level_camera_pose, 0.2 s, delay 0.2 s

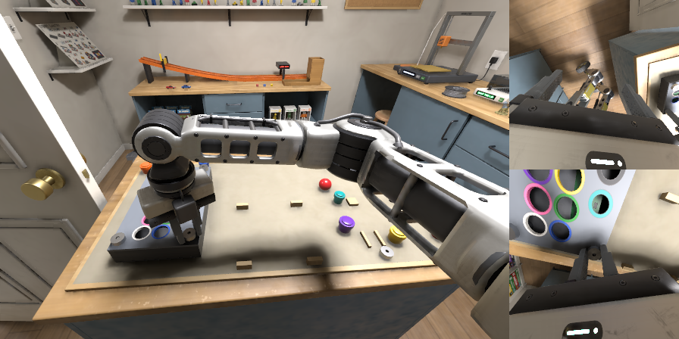R -128 346 264, 0 100 0, 84 0 55, 24. L -409 223 -11, 0 100 0, 42 0 91, 110. Base. Camera 417, 0 59 81, 100 0 0
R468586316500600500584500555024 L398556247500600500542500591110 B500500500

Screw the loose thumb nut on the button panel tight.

R468586316500600500592500462014
